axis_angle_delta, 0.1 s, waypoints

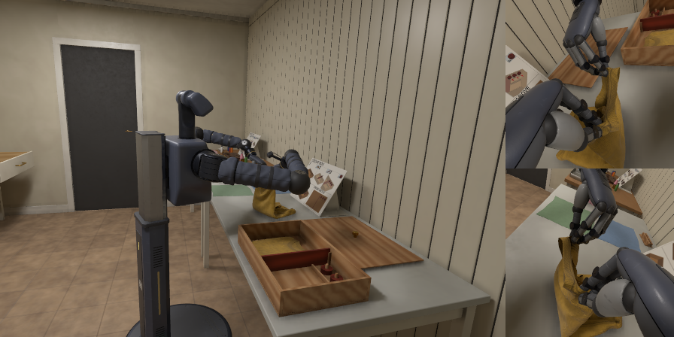R 510 -32 201, -18 24 -95, 46 88 14, 0, tips 16 40 125, 22 53 126, 5 49 126, -13 47 122, -28 49 109. L 511 96 203, -18 -24 -95, -46 88 -13, 0, tips 17 -37 125, 22 -51 126, 9 -52 127, -13 -47 122, -28 -48 110. Base. Camera -450 -1250 605, 55 81 -21, 83 -56 4

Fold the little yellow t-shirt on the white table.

right position: 2.7 0.0 -0.2; rotation: -0.39 0.21 -0.90 1.1; gripper: 0.1; thumb: 0.5 4.0 -2.2; index: -0.3 -2.3 -1.1; middle: 0.0 -1.3 -0.7; ring: 0.0 0.0 0.0; little: 0.1 0.0 0.0
left position: 2.7 0.0 -0.2; rotation: 0.27 0.22 0.94 3.1; gripper: 0.0; thumb: 0.4 -4.0 -2.2; index: -0.4 2.3 -1.2; middle: -0.3 1.3 -0.7; ring: 0.0 -0.1 0.0; little: 0.0 0.0 0.0
base: 0.0 0.0 0.0
